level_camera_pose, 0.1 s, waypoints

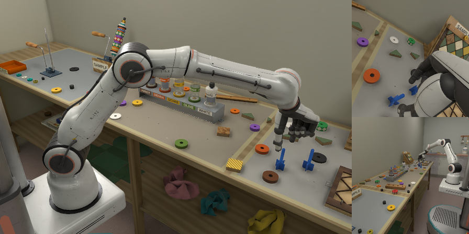R 391 598 863, 0 100 0, 78 0 62, 38, tips 21 25 177, 21 108 178, 9 62 106, -14 57 94, -31 55 84. Base. Camera 1518, 0 50 86, 100 -1 0
R598649466500600500578500562038t500500500i500500500m500500500r500500500l500500500 B500500500

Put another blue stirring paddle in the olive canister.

R598655466500600500578500563034t500504500i500494500m500500499r500500499
